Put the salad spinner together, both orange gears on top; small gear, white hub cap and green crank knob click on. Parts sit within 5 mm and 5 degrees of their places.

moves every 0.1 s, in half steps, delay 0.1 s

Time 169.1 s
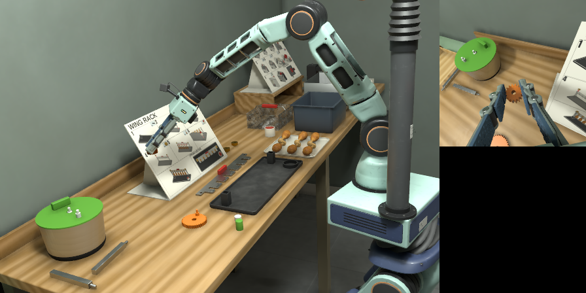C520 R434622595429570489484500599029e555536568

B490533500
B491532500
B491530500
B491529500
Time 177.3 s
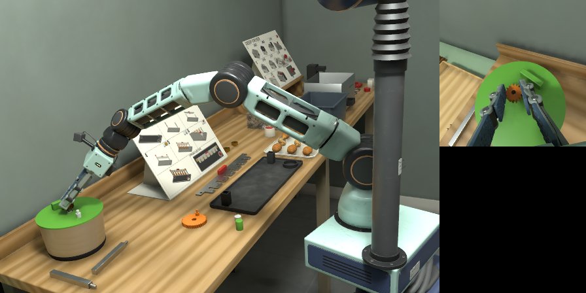C520 R377642551429569487483500598029e503565526

R505514503
R504514500
R504514498
R501512498
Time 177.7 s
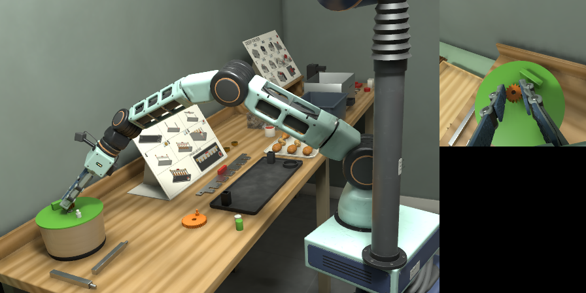C520 R378642551429569488483500598029e503564526

R501512498
R499512497
R498512496
hold
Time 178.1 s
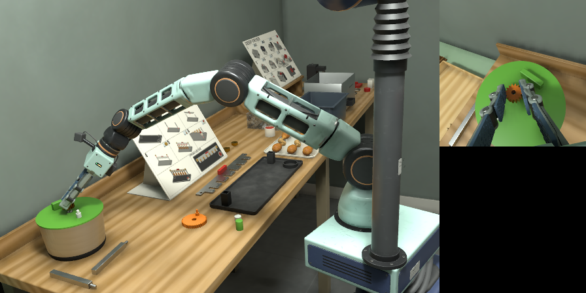C520 R378642551429569488483500599029e503565526

R500512496
R500512496
R498512496
R497512498
hold
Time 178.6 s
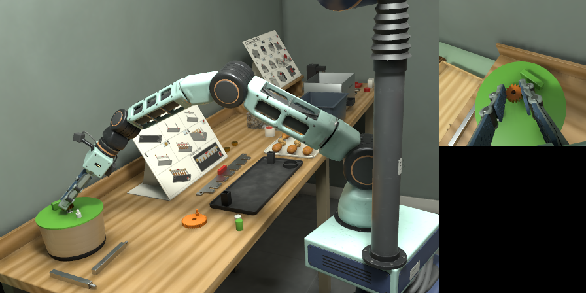C520 R377642551429570488483500599029e502565525

R498512499
R497512501
R496512502
hold
R500512504
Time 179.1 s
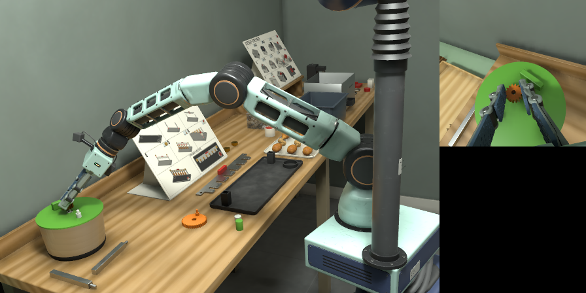C520 R377642551429570488483500598029e502566526

R501512505
R501512505
R504512505
R506512506
